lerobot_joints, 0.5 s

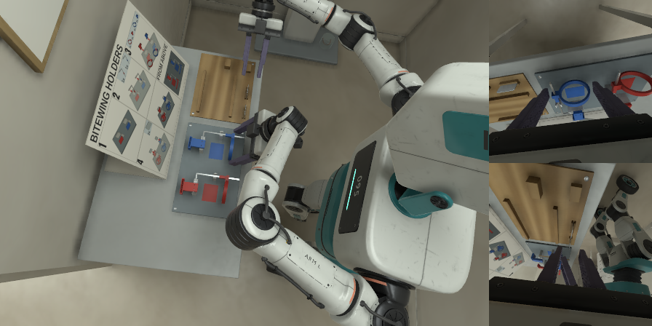R joints 55 57 -39 67 -70 106 88, 467 -338 100, -14 69 -71, -98 -20 0, 38. L joints 101 -13 -109 91 -104 82 -63, 433 -98 49, 45 11 -89, -19 98 2, 98. Torso joints 362. Base. Camera 406 229 960, -2 -30 -95, -94 -32 11
{"right_j1.pos": 54.6, "right_j2.pos": 56.7, "right_j3.pos": -39.0, "right_j4.pos": 66.6, "right_j5.pos": -69.7, "right_j6.pos": 105.8, "right_j7.pos": 88.5, "right_grip.pos": 30, "left_j1.pos": 100.9, "left_j2.pos": -12.5, "left_j3.pos": -108.6, "left_j4.pos": 90.6, "left_j5.pos": -104.1, "left_j6.pos": 81.6, "left_j7.pos": -63.5, "left_grip.pos": 77, "t1.pos": 361.9, "forward.pos": 0.0, "left.pos": 0.0, "turn_left.pos": 0.0}

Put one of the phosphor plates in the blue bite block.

{"right_j1.pos": 54.7, "right_j2.pos": 56.7, "right_j3.pos": -39.0, "right_j4.pos": 66.5, "right_j5.pos": -69.7, "right_j6.pos": 105.8, "right_j7.pos": 88.5, "right_grip.pos": 30, "left_j1.pos": 106.2, "left_j2.pos": -11.7, "left_j3.pos": -102.6, "left_j4.pos": 93.1, "left_j5.pos": -99.0, "left_j6.pos": 86.3, "left_j7.pos": -64.1, "left_grip.pos": 77, "t1.pos": 361.8, "forward.pos": -0.2, "left.pos": 0.0, "turn_left.pos": 0.0}
